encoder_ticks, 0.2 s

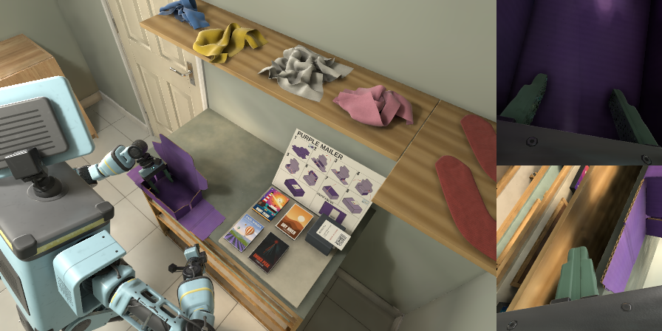R joints 91 85 -121 130 -36 -10 168, 347 -263 821, 54 60 -59, 22 58 79, 0. L joints 49 18 -29 107 59 -95 136, 450 62 858, 0 -58 -82, -100 0 0, 72. Torso joints 440. Base. Camera 103 -748 2015, 47 40 -79, 65 -76 1
3086,3016,668,3532,1643,1938,3961,0,2610,2257,1714,3266,2723,966,3599,72,440,0,0,2048

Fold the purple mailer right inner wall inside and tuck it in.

3050,2958,714,3502,1728,1907,3900,0,2604,2259,1710,3259,2717,969,3593,72,439,0,0,2048
